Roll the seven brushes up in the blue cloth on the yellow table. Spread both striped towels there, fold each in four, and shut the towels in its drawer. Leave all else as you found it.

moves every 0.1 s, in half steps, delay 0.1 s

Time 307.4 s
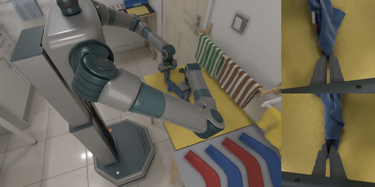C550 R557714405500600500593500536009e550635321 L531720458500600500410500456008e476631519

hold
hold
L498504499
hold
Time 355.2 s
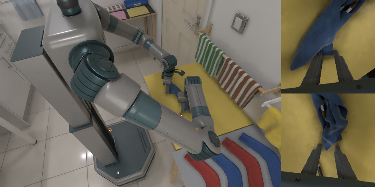C550 R554719386500600500600500490034e543640303 L530719431500600501471501404030e482646500

R498506501 L498508499
R498506501 L498508499
R498506499 L498510501
R498506499500498500500
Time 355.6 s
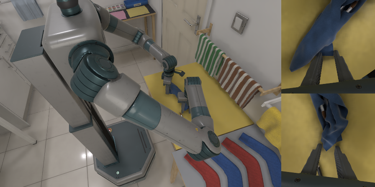C550 R554720386500600500600500490034e542641303 L530720431500600501471501404030e482646500

R498506499500498500495 L498506501500500500495
R498504499 L499506504
R498504499500500500495 L499506504500500500490
L498506506
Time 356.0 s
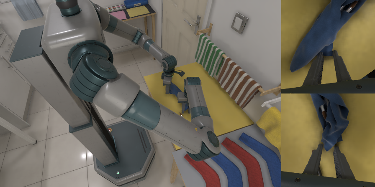C550 R554720386500600500600500491029e542641303 L530720431501600500471500404026e481646500

R498504499500500500495 L498506506499498502496
L500504508
R498502499500500500494 L500504508501500502496
L500506508502500501500
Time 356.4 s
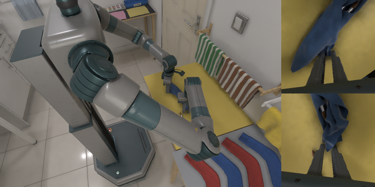C550 R554720386500600500600500491019e542641303 L530720431500600500472500404016e481646501

R498502499500500500497 L500506508502500501497
L498504508
R496500499500500500497 L498504508500500500497
L500504508
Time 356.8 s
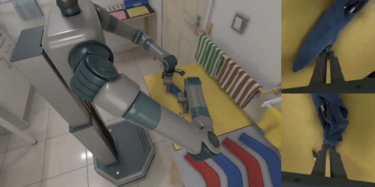C550 R554720386500600500600500491010e542641303 L531720432500600500472500404009e481646501

R498502501500500500495 L500506508500500500495
L500504508
L498506508
L498506508
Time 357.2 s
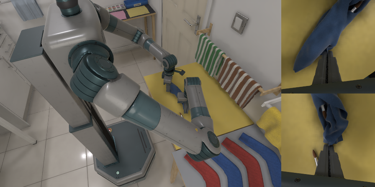C550 R554720386500600500600500491002e542641303 L531720433501600500471500404002e481646501

hold
hold
hold
L497504503
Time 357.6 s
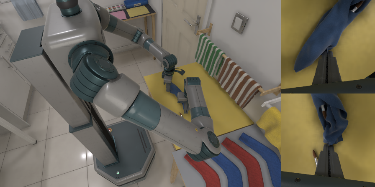C550 R554720386500600500600500491002e542641303 L531720433501600500471500404002e481645502

hold
hold
hold
hold
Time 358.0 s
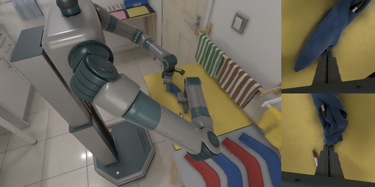C550 R554720386500600500600500491002e542641303 L531720433501600500471500404002e481645502

hold
hold
hold
hold
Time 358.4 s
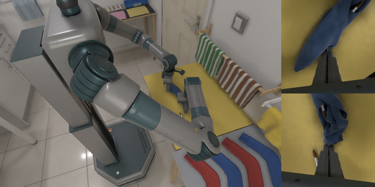C550 R554720386500600500600500491002e542641303 L531720433501600500471500404002e481645502

hold
hold
hold
hold
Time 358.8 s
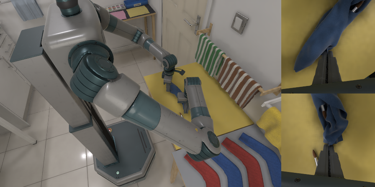C550 R554720386500600500600500491002e542641303 L531720433501600500471500404002e481645502

hold
hold
R498498501 L497498503502502501500
R498492501 L496492505502506501500
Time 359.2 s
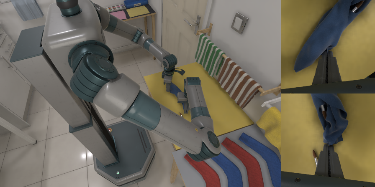C550 R554720386500600500600500491002e542641303 L531720433501600500471500404002e481645502

R498486501 L498486506502508501500
R499480502 L498478506500510500500
R499476502 L498472506500512500500
R499474502 L500468506500514500500
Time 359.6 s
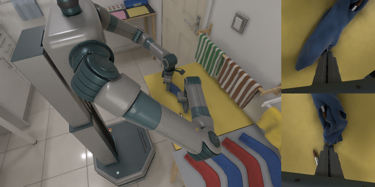C550 R554719386500600500600500491002e543640303 L531719434500600501468501405002e481645502

R501472504 L501466511499516502500
R502470507500498500500 L502466515499518502500
R502468509 L502466520499520502500
R501468511 L502466521500520500500
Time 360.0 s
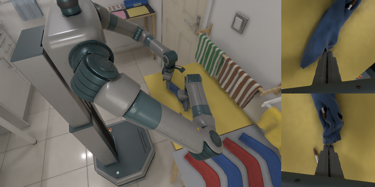C550 R554715387500600500600500491002e544639303 L531714436500600501461500408002e482641505

R500468513 L501466525500520500500
R502468513 L502466528500520500500
R504468514500498500500 L503468530499520502500
R504468516 L503470530499520502500
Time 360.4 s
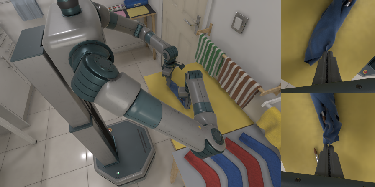C550 R555710389500600500600500492002e545637304 L532709439500600500451500413002e483637508

R504468516 L503470530500520500500
R504470514 L502472528500518500500
R505470512 L502474528500518500500
R503474511 L503474526500516500500
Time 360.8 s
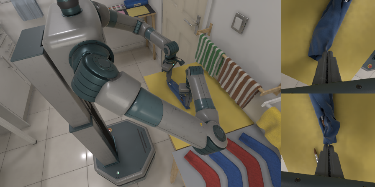C550 R556705391500600500600500493002e547636306 L533704444500600500442500419002e483633512

R501476511500498500500 L504476522500516500500
R502478509 L502478520502514501500
R502480507 L501480517502512501500
R500482506 L500482513500510500500
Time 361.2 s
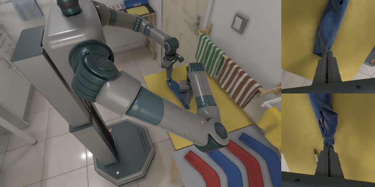C550 R556702393500600500600500493002e548634308 L533701448499600500435500424002e482630515

L500486508
R499492502 L499492504500504500500
hold
hold
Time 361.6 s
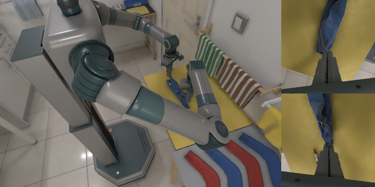C550 R557700394500600500600500494002e549634309 L534698450499600500432500427002e482628517

hold
hold
hold
hold
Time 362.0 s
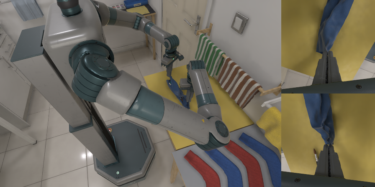C550 R557699394500600500600500494002e549633309 L534698450499600501432500427002e482628517

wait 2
R500496500 L500496500500502500500
R502494501500498500500 L502494501
R503490503 L505490504500504500500
R505488504500496500500 L507488504500506500500
R507486504 L511486505500508500500
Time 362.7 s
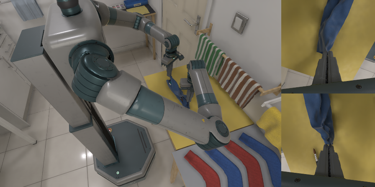C550 R557699394500600500600500494002e549633309 L534698450499600501431500428002e483627517

R507484504500496500500 L513486506500508500500
R509482505 L513484506498508499500
R509480505501496498500 L513484506499508498500
R511480505501496498500 L514482508501508498500
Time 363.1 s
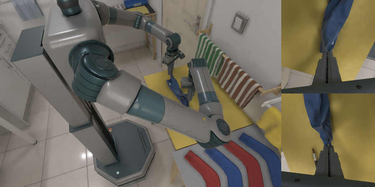C550 R558697395500600500600500496002e550632310 L536696451499600500428500431002e484626517

R511480505501494498500 L514482508500510500500
R511480505500494500500 L514482508500510500500
R511480505 L515482507500510500500
R511482505500496500500 L515484507501508498500
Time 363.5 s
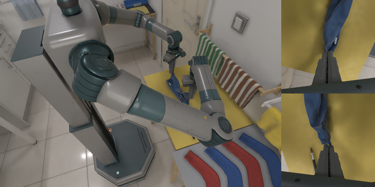C550 R560694396500600500600500499002e552630311 L538694452499600500425500434002e485624518

R509482505500496500500 L513484506500508500500
R510484503498496499500 L511486505500508500500
R508484502498496499500 L511486505500508500500
R506486502 L509486505
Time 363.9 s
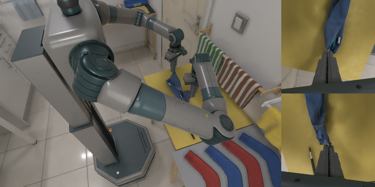C550 R562691397500600500600500501002e553628312 L541691453500600500422500438002e486622518

R503488503500496500500 L509488505501506498500
hold
hold
hold
